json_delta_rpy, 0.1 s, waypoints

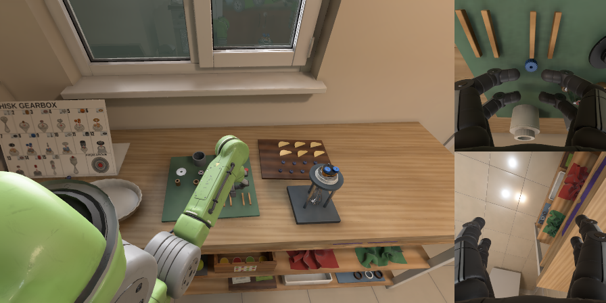R 473 -426 185, 0 0 -100, 64 77 0, 126, tips 18 -74 147, 18 74 147, -18 74 147, -18 -74 147. L 537 257 29, 22 13 -97, -52 85 0, 27, tips 18 21 131, 18 -21 131, -18 -21 131, -18 21 131. Base. Head 28 46. Camera 104 37 706, 61 33 -72, 47 -88 0

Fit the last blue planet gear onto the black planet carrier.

{"right": {"position": {"x": 0.0, "y": -0.3, "z": -0.1}}, "left": {"position": {"x": -0.5, "y": -0.1, "z": -10.6}, "rotation": {"roll": -0.1, "pitch": 0.0, "yaw": -0.6}, "thumb": {"thumb_x": 0.0, "thumb_y": -0.7, "thumb_z": 0.0}, "index": {"index_x": 0.0, "index_y": -0.1, "index_z": -0.1}, "middle": {"middle_x": 0.0, "middle_y": -0.1, "middle_z": -0.1}, "ring": {"ring_x": 0.0, "ring_y": -0.1, "ring_z": -0.1}}, "base": {"forward": 0.6, "left": -0.5, "turn_left": 0.0}, "head": {"pan": -0.2, "tilt": 0.0}}
